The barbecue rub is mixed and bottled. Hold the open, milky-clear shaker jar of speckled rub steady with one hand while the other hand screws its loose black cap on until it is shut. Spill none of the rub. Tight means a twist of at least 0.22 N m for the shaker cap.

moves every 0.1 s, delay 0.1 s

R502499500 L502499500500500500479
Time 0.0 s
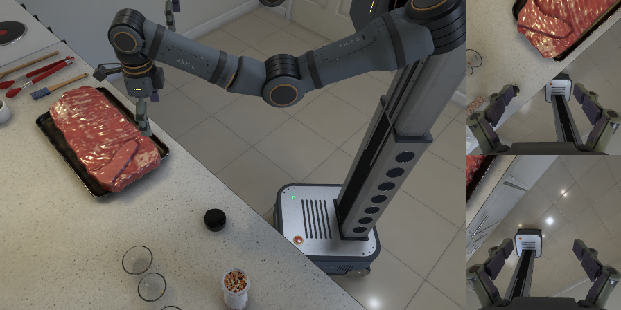C551 R453649509500600500503500600106e530620506 L450649400500600500503500600106e527620398

L503501498500503501500
L505503495499508501500
L510509488497518503500
L515514480495529504500
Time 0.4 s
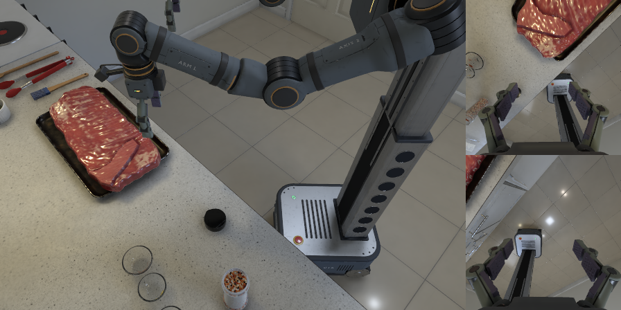C551 R453649509500600500503500600106e530620506 L451650399499600499509501600087e528621398

L520520474493537505500
L522521471492541505500
L523522472491543505500
L524522472490543505500
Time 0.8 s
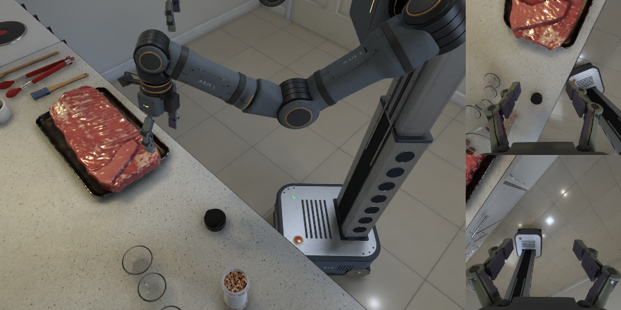C551 R454649509500600500503500600106e530620506 L457657390490599493552511585085e536632394

L525521473489543504500
L526520474487542503500
L526520475486542502500
L527520475485542502500
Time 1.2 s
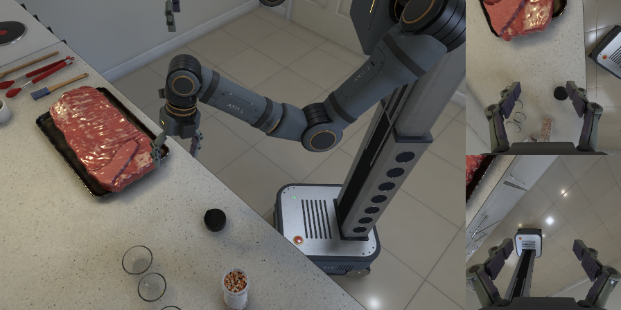C551 R454649508500600500503500600106e530620506 L466665380479597487587524543085e549644386

L527519476484542501500
L527518477483541501500
L527517478482541500500
L527517479482541499500
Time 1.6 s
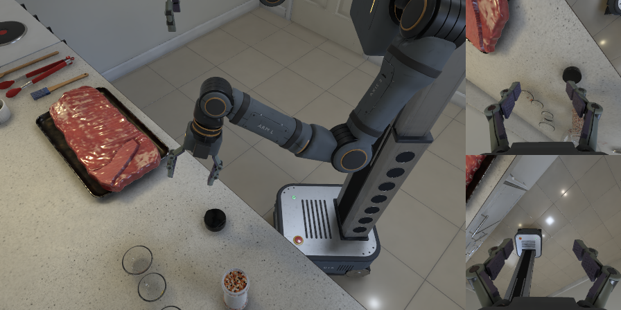C551 R454649508500600500503500600106e530620506 L475672371469593481595529488085e565651377

L527516479481540498500
L527516480480540498500
L525515482480537498500
L523514484481534498500
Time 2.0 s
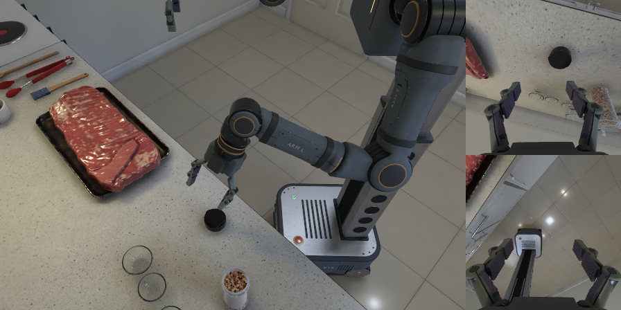C551 R454649508500600500503500600106e530619506 L484678363460589477575518437085e582651364

L518511489485526498500
L512506493490517499500
L507503497495509499500
L504501498498505500500
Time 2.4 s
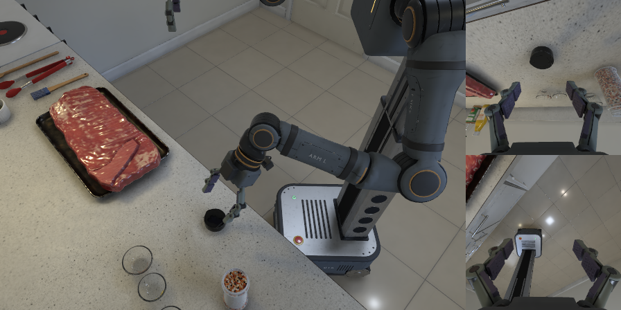C551 R454649508500600500503500600106e530619506 L490682359454585475552504415085e594646354

L503500499499502500500
hold
hold
L501499501500500500500
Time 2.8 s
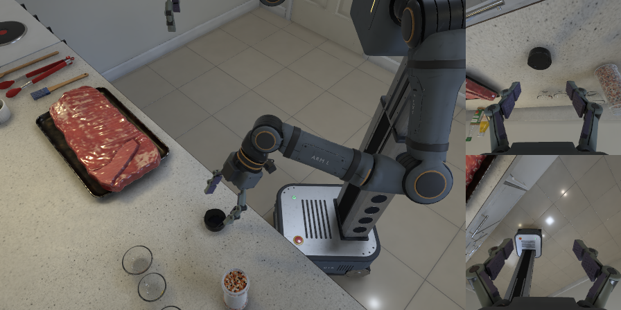C551 R454649508500600500503500600106e530619506 L491683359453585475550502413085e596645352

L501499501
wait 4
L502498501
L503497501
hold
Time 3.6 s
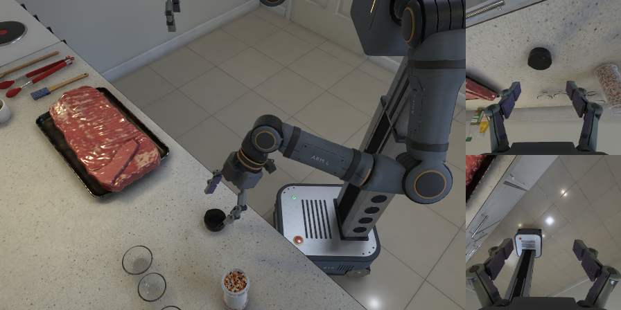C551 R454649508500600500503500600106e530619506 L491683359453585475550502413085e596645352

hold
hold
L502505503500500499495
L503513505501500498500
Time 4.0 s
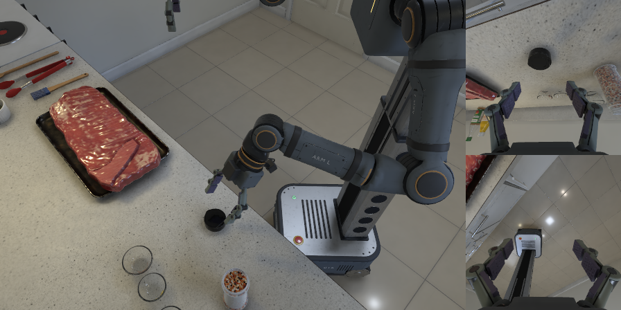C551 R454649508500600500503500600106e530619506 L491682359453585475550502413085e596644352

L502526507502501495500
L501534507503502492500
L498535504503502492500
L496530501502501494500
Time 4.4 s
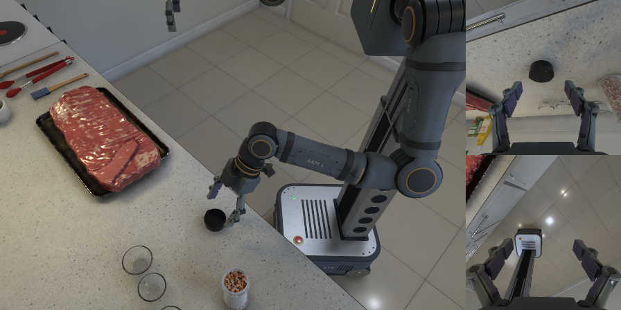C551 R454649508500600500503500600106e530619506 L491692361459589478549501413080e595649358

L496521499
L497513499
hold
L500501500500500500500
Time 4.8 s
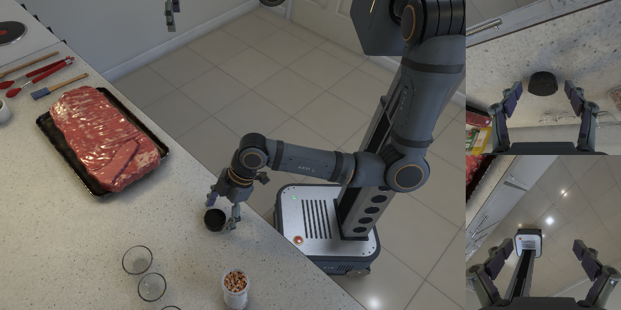C551 R453649508500600500503500600106e530619506 L489700361463591480548500412080e592652364

hold
L501499500500500500470
hold
hold
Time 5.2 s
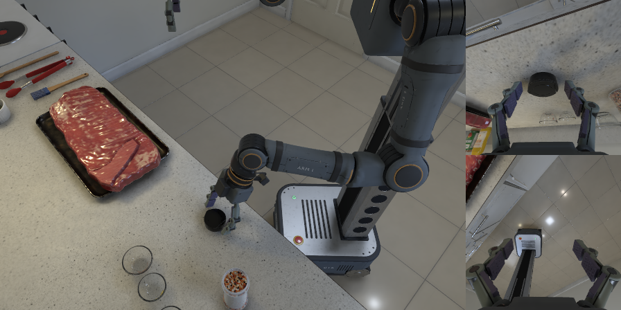C551 R454649508500600500503500600106e530619506 L489700360463591480548500412080e592652364

hold
hold
hold
hold
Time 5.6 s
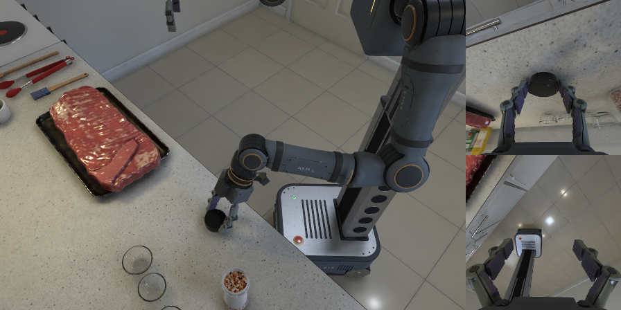C551 R454649508500600500503500600106e530619506 L489700360463591480548500412059e592652364

hold
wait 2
L502492498500499500500
L503485495500496500500
L506478486501491499500
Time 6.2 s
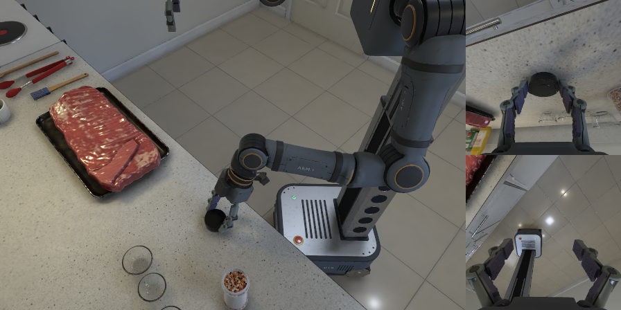C551 R454649508500600500503500600106e530619506 L489699360463591479549500413058e592652364

L508475478502485498500
L510473472502481498500
L510473470501479498500
L511472469500479499500
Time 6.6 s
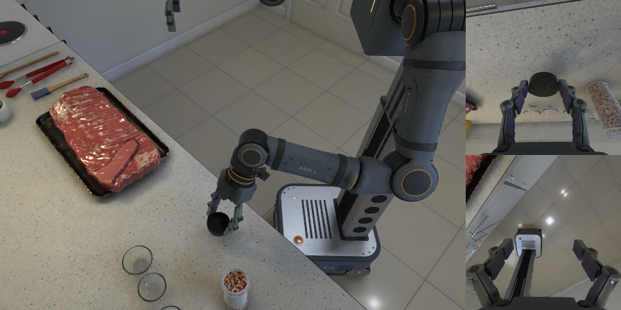C551 R454649508500600500503500600106e530619506 L492691352469592475564501423058e590647355

L511471469500479499500
L512469470500479499500
L512468471499479499500
L512467471499479499500
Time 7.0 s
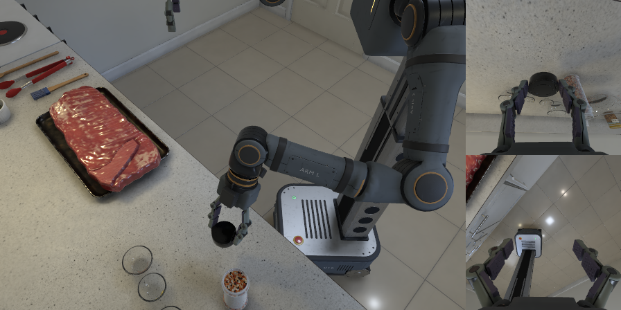C551 R454649508500600500503500600106e530619506 L495680341477592468582501443058e588637343

L512468471499479499500
L512469471499479500500
L513470472498479500500
L513473475498481501500
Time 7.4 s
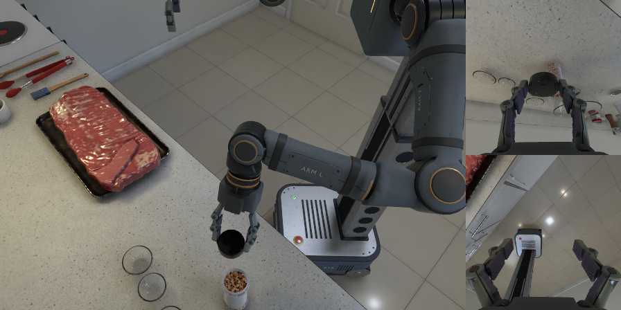C551 R454649508500600500503500600106e530619506 L499669330487592463594500467058e586624333

L512476478498483501500
L509482485498488501500
L507488491499492500500
L504493496
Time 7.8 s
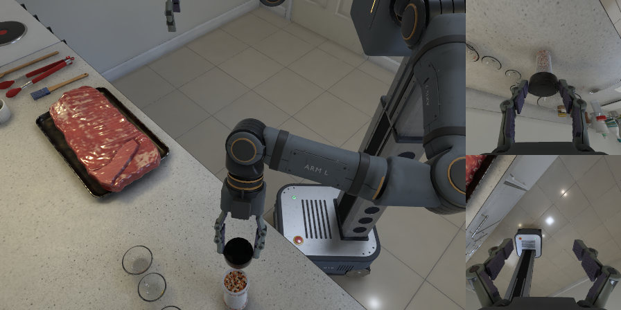C551 R454649508500600500503500600106e530619506 L502662323494591459599500486058e585612327

L503496498499498500500
L503497499
hold
L503498500500500500500
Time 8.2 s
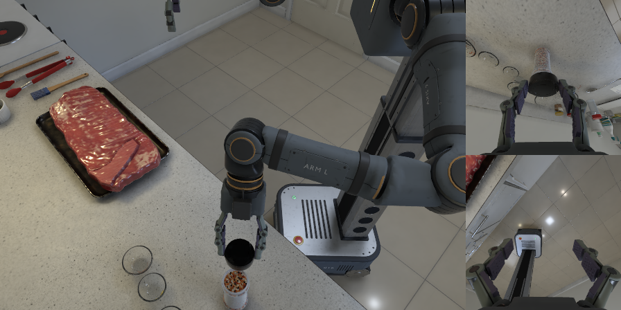C551 R453649508500600500503500600106e530619506 L502661322495591458599500488058e585611327

hold
hold
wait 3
L503498501
hold
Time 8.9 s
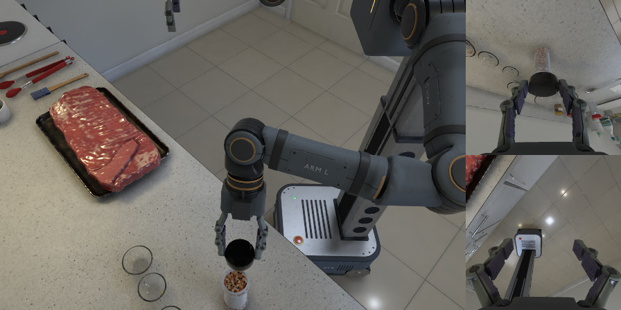C551 R454649508500600500503500600106e530619506 L502661322495591458599500488058e585611327

L503498501
hold
hold
L502499497
L501501492
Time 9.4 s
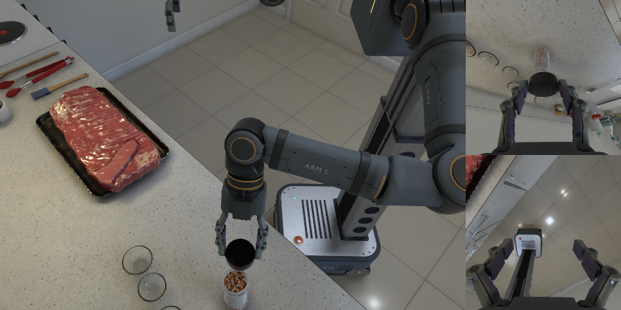C551 R454649508500600500503500600106e530619506 L502661322495591458599500488058e585611326

L499505484
L498509480
L498513482
L499514487
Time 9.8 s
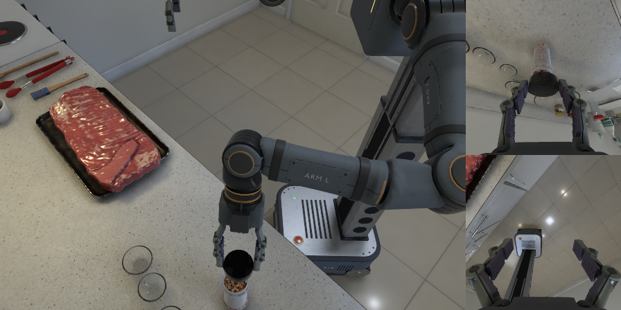C551 R454649508500600500503500600106e530619506 L501663316496591458599500488058e585611327

L500512494
L501508498
hold
hold
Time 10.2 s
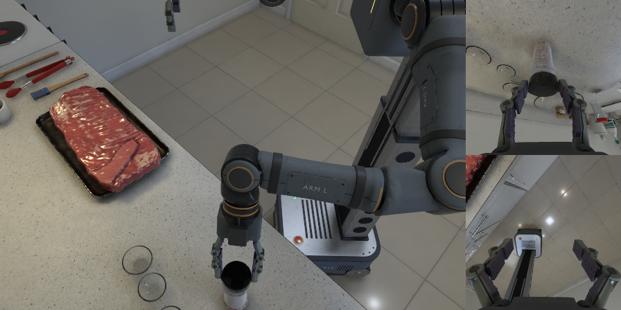C551 R454649508500600500503500600106e530619506 L500668313495591458599500488058e585615328

hold
L502499501
L502500501
L502501501
L502503501
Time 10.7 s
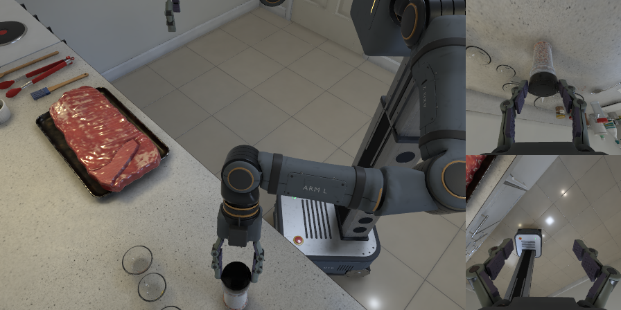C551 R454649508500600500503500600106e530619506 L500669313495591458599500488058e585616329

L502504501
L502504501
L502498501
hold
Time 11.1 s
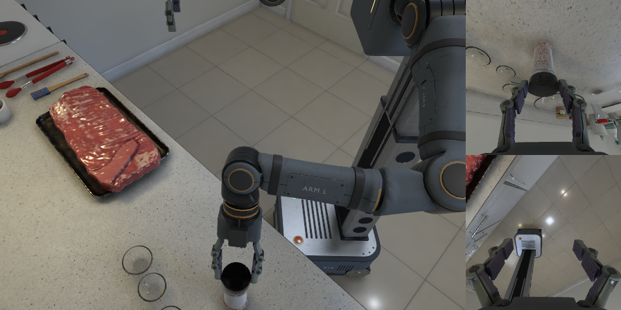C551 R454649508500600500503500600106e530619506 L500670313495590457599501488058e585617329

hold
hold
hold
hold
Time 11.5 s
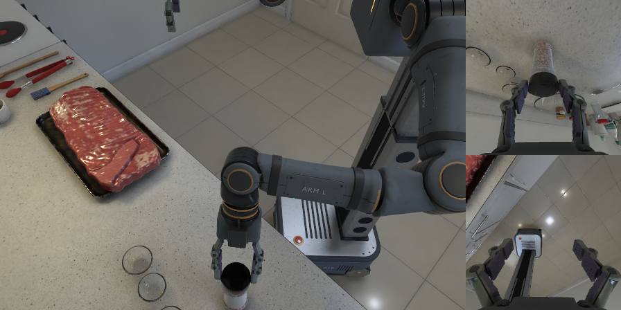C551 R453649508500600500503500600106e530619506 L500670313495591458599500488058e585617329

hold
hold
L501497500
hold
L500497501
